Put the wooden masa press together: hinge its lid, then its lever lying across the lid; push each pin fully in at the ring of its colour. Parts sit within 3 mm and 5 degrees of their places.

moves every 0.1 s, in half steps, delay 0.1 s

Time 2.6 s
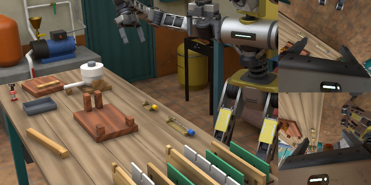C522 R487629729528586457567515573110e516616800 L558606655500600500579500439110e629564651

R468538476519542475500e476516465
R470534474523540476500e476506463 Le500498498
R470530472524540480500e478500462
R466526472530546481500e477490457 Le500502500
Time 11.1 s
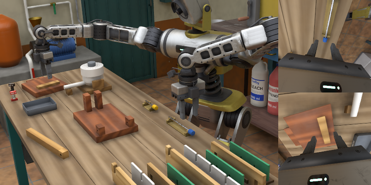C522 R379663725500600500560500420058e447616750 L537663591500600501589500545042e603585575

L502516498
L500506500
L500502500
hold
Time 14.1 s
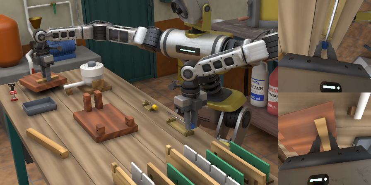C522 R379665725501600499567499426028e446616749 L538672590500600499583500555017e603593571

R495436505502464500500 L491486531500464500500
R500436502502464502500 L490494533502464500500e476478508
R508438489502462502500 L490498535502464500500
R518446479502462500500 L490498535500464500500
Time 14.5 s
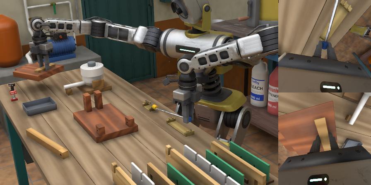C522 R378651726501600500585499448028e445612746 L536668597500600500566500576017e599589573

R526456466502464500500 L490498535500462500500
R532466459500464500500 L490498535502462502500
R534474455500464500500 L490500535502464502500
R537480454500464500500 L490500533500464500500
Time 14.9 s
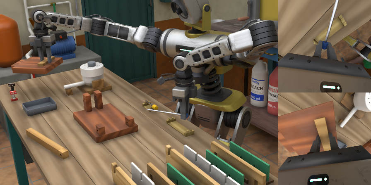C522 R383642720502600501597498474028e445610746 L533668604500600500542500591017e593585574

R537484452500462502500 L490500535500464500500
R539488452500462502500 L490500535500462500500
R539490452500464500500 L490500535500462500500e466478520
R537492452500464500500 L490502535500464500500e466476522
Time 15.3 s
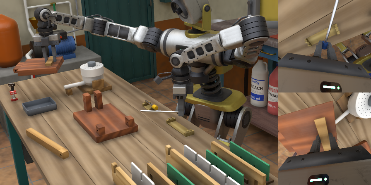C522 R392639709502600501600498503028e446610747 L531668612500600500515500599017e586582577

R537494452498464500500 L490502535502464502500
R539494450498464500500 L490502533502462502500
R539494450500464502500 L490504533500462500500
R537494452500464502500 L490504535500464500500
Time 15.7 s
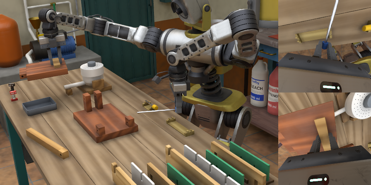C522 R400639699504600502595496530028e445610746 L528668619500600500487500599017e579578582

R537496452498464500500e499484492 L488506534500464500500
R539496452498464500500 L488508532500464500500
R539494452498464500500 L484512524500474500500
R537496450498464500500 L481516517502484502500
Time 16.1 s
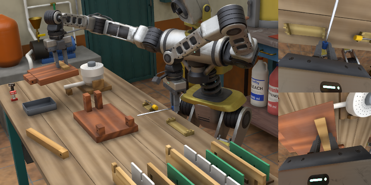C522 R408639688504600503583495555028e445607743 L526670627500600499461501592017e570575587

R537496450498464502500 L484516507
R539496452496462499500 L492512499500498500500
R539494452496462499500 L496506497
R537496452498464500500
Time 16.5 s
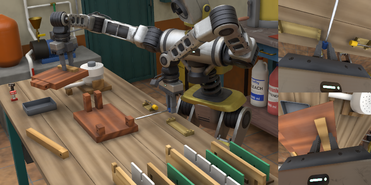C522 R417639677504600503564495577028e443604739 L522673629500600500454500589017e565576589

R537496450498464500500
R539496450496464499500
R539496452496464499500e497480473
R537496452496464499500e497480471
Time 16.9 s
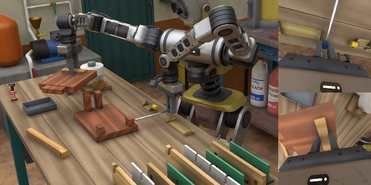C522 R425639667505600503540495592028e442601732 L522674629500600500454500589017e565576589

R537496452496464499500e498482467
R539496452496464499500
R539496452496464499500
R539498452496464499500
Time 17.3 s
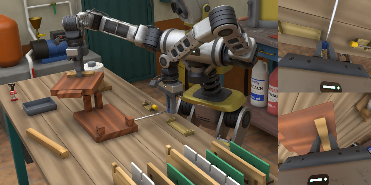C522 R434639656505600504513496599028e441597725 L522674629500600500454500589017e565576589

R539500452496464497500
R537500450496464497500
R537502452496464497500
R537506454496464497500e503490458
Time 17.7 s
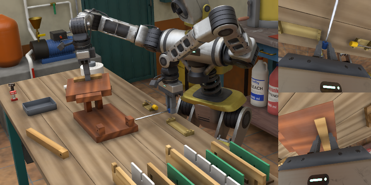C522 R442640645506600504484497599028e440595715 L522673629500600500454500589017e565576589

R534516457496464497500e502494464
R529528464496466499500e499504469
R518546477496476499500e493522483
R510558490496488497500
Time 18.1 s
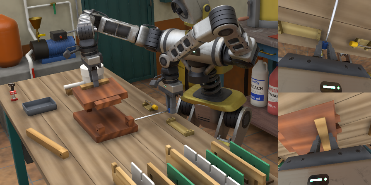C522 R449644636505600504458498591028e441594706 L522673629500600500454500589017e565576589

R503552496
R500538498
R502520500
hold
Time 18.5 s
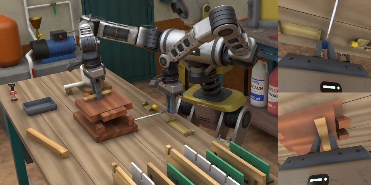C522 R450656635506600504453499588028e439600704 L522673629500600500454500589017e565576589

hold
R500494498
hold
R500500500
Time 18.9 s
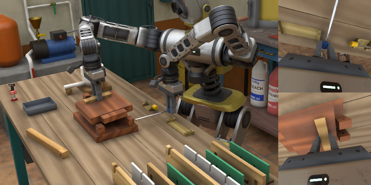C522 R451657635506600504453499588028e439600704 L522673629500600500454500589017e565576589

R500504500496500499500
R500504500
hold
R502496500
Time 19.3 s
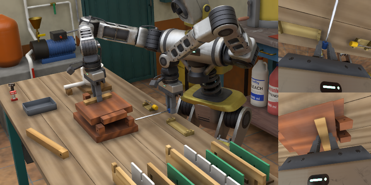C522 R450658635506600503453500588028e439601705 L522673629500600500454500589017e565576589

hold
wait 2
R500500498
R500506498
R498508498
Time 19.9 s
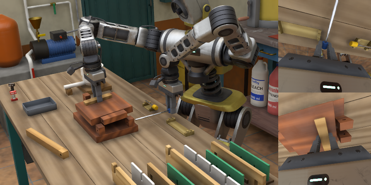C522 R451659635506600503453500588028e439601704 L522673629500600500454500589017e565576589

R496508497
R498510498496500501500
R502514500493500505500
R504518503495502507500
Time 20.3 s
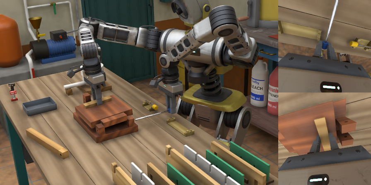C522 R450662634505600502453501588028e438602704 L522673629500600500454500589017e565576589

R504520501495502507500
R502516500
R500510500
R500504500
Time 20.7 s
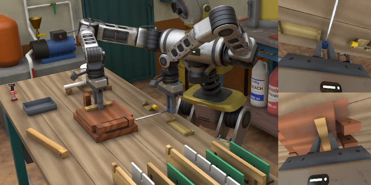C522 R451667634500600500454500589028e438603705 L522673629500600500454500589017e565576589

R502502500500500500517
hold
hold
hold
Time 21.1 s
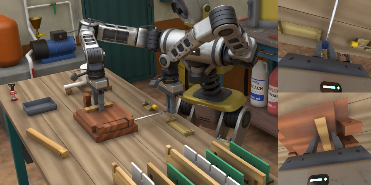C522 R451667634500600500454500589045e438604705 L522673629500600500454500589017e565576589

R500500500
R500488500
R500474500
R501466496496510499500
R502466490492522497500
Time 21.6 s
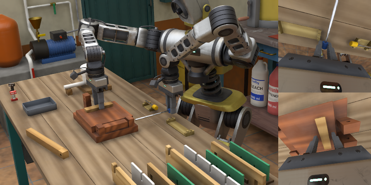C522 R451664634500600500454500589045e438603705 L522673629500600500454500589017e565576589

R503476480493530495500
R503488472493534493495e504488489
R504496466491534492500
R504496466491534492500
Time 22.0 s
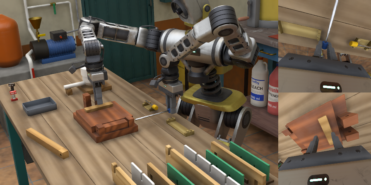C522 R451659630503600494473507596040e439601705 L522673629500600500454500589017e565576589

R504498466492536490500
R504500464492536490500
R504500466494534491500
R504498466494534491500
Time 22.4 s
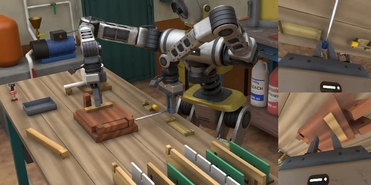C522 R452659623507599486500514599040e439601702 L522673629500600500454500589017e565576589

R504498466492534488500
R504500466492534488500
R504500464494534487500
R504500464494534487500
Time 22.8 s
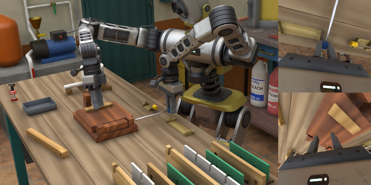C522 R453659615511597479527517595040e439602699 L522673629500600500454500589017e565576589

R504500466494532487500
R504500468494532487500
R504500466495534485500e505496485
R504502466495534483500
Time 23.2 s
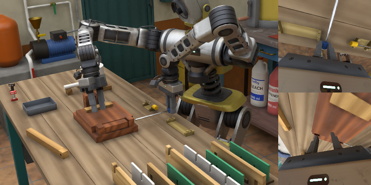C522 R454659608515595472552517584040e440603695 L522673629500600500454500589017e565576589

R504502466497532483500
R504504466497532483500
R506504467497532483500
R504504468497532483500
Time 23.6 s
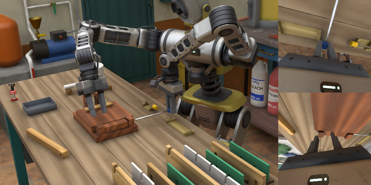C522 R455659600519592465573511568040e440603691 L522673629500600500454500589017e565576589

R504506468497530483500
R503506472497526485500
R503506480498516489500
R500506490499508494500
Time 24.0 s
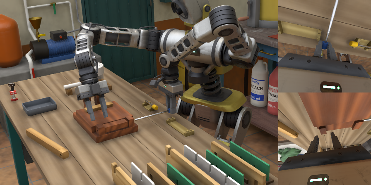C522 R456660594522589459587502549040e441605688 L522673629500600500454500589017e565576589

R501506496
R500502498
hold
hold
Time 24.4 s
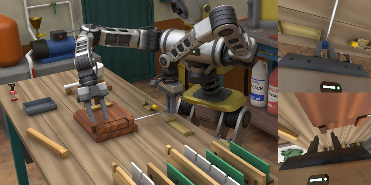C522 R456661592523588458589499546040e441606687 L522673629500600500454500589017e565576589

R500512500 L497500495
R500522500498500502500 L491500492
R500526498 L489500492500498500500
R500524500 L491500492
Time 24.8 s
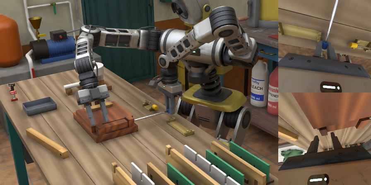C522 R456664592522588457589501546040e441607687 L521673628500600500454500589017e565577589

R500514500
hold
hold
R500502500500500500460
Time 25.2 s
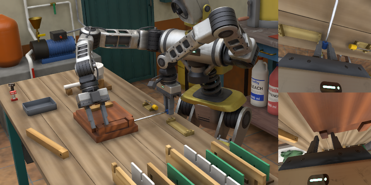C522 R456667592522587457589501546040e441608687 L520674627500600500453500588017e565577588

hold
R500500500
hold
L494500497
L485500493
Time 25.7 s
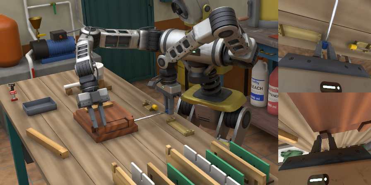C522 R456667592522587457589501546022e441608687 L520674627500600500453500588017e565577588

L479500490
L474498487
L474498485
L480500488
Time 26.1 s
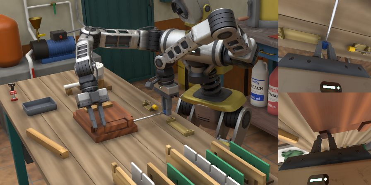C522 R455667592521587457589501545023e441609687 L517673625501600500453501588017e564578588

L483500491
hold
hold
L478498488
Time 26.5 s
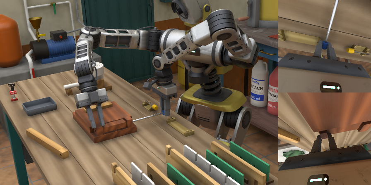C522 R454667592521587456589501545023e441608687 L516674625501600500453501588017e563579588

L469498480500502502500
L460500475
L452500471499502504500
L443500468
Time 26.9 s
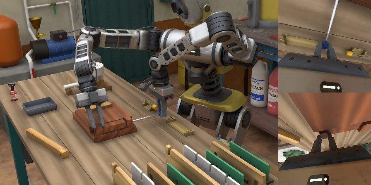C522 R454667592521587456590501544023e441608687 L512674622501600500455500589017e562580587

L433498466500500502500e473518503
L429498465
R516500503 L427500463
L427500463
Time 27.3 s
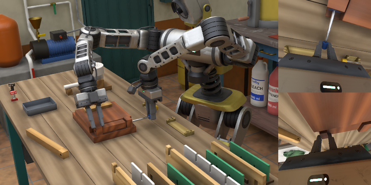C522 R454667592520587456590501544023e441608687 L501673616502600500455501589017e558584587

L429500463
L431500466
L435500466
L446500472
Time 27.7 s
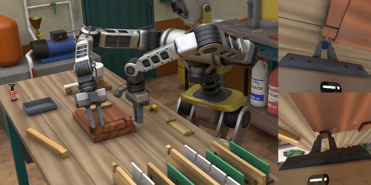C522 R454667592520588456590501544023e441608687 L489674610502600501455500589017e552590588

L459500479
L472500485
L478500486
L478500486
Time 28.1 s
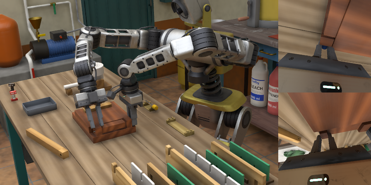C522 R453667591520588456590502544023e441608687 L485674608502600501456500590017e548593589

hold
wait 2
R512500502500496500500 L490500490497498504500
R502500500500498500514 L499500492500500500510
R500500500 L501500492500500500507
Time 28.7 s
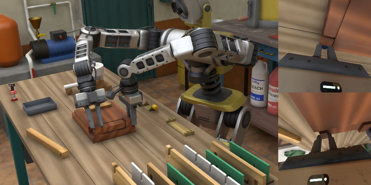C522 R453667591520588456590502544023e441608687 L484674608503600501456500590017e548593589

R498500500498500502500
hold
R500500500500500500500 L502498500
L510490502
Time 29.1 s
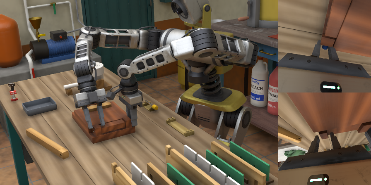C522 R453667592519587455590503544037e440608687 L484673607503600501456500590024e548593589

R500498500 L523480506
R502486500 L540464501500502502500
R506474503502500500500 L556452494499504506500
R521468520509500506500 L568446482500508510500
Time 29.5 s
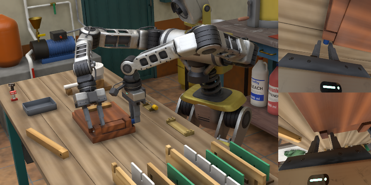C522 R453666592520587455590502544037e441608687 L489669608502600501457500590024e553589588

R538466539519500509500 L572444474502512514524
R551472556526500513500e516444503 L574442462500512514500e613468471
R560482563530498515505 L575442454500512514500e620478474
R562488566532498516500 L575446444499514516500e626494475
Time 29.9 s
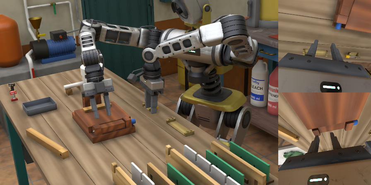C522 R460659599514593466590502544037e442599688 L504657602492600501463496593048e574581581

R562492566532500516500 L570450435499514516500
R561496568534500516500 L564454426497512516500
R561498568534498516500 L559456419497512516500
R562498566532498516500 L554460414497514516500
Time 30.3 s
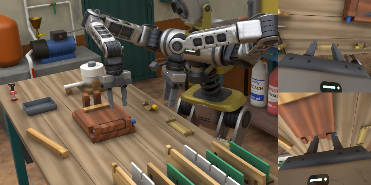C522 R474657614502599490589503545042e448589686 L519646588479598501474493596048e602583576

R561500568532498514500 L550464409497514516500
R561504568532500514500e539470462 L545470404495512515500e566538504
R562508566532500516500 L538474401495512515500e552532505
R562512566532500516500 L532478398495512517500e536532502
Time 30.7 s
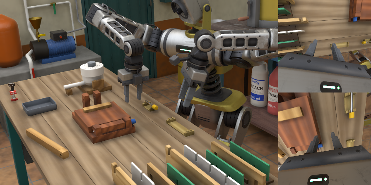C522 R487658629490599513588502547042e455582679 L531638569467594502484493598048e621592576

R562516566532498514500 L527482395495512517500e522528500
R558520563532498514500 L521488392493512517500
R553522558530500513500 L515492391493512515500
R541524542521500508500 L511494392493512515500
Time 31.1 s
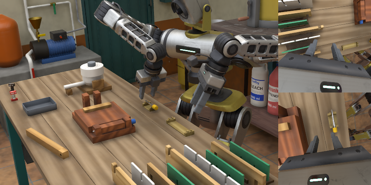C522 R500661643478591536588502548042e465580668 L537634546455589502494495600048e626598576

R526524525511500504500 L507496400493510515500
R512522512 L506496422494508513500
R504516503 L503498446494506509500
L500498467
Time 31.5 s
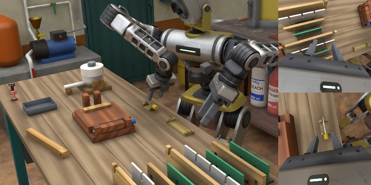C522 R507666649474585545588501548042e470582661 L539633525446584503502498600048e620601573

R500502500 L499500482497502504500
hold
hold
L500498500
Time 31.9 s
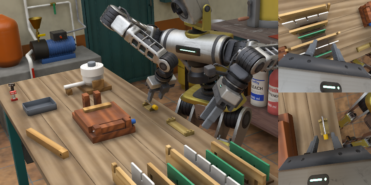C522 R507667650474585545588501548042e470583661 L540633520443582502505500600048e618602572

hold
R500502500
R500512500
R500526500502502498500
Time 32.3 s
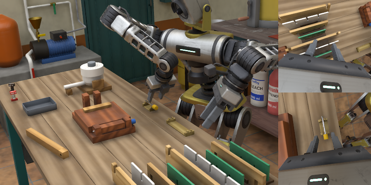C522 R507667649474585545588501548042e470583661 L540632520443582502504500600048e618601572

R500536500
R502540500
R500538500
R500530500
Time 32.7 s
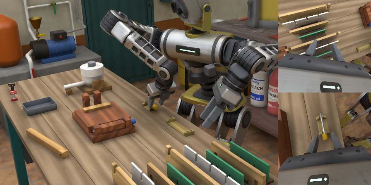C522 R507675650475585546588499547042e470587658 L540632520443582502504501600048e618601572

R500516500e507502493
hold
hold
R500500500500500500460
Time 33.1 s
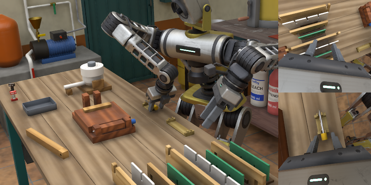C522 R507678650475585546588500547042e471589656 L540632520443582502504501600048e618601572

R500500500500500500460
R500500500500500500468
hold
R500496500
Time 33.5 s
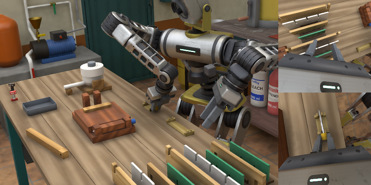C522 R507678650475585546588500547017e471589656 L540632520443582502504500600048e618601572

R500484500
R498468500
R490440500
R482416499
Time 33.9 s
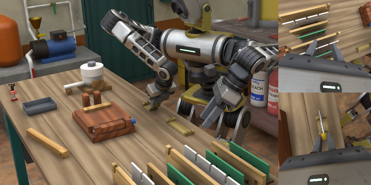C522 R506673650475585546588500547018e471587657 L540632520443582502504500600048e618601572

R472402497
R466398498
R464398498
R466404496e493462552
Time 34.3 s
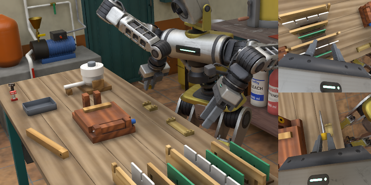C522 R500652649476585546588500547017e466578669 L540632520443582502504500600048e618601572

R474426497
R482450499
R488470500
R492484499
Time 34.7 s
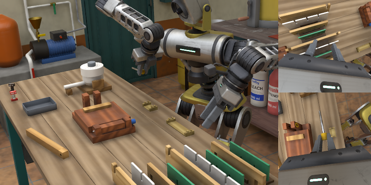C522 R495637649476585546588500547017e465572678 L540632520443582502504500600048e618601572

R498494500
R500498500
R500500500
hold
B500500499
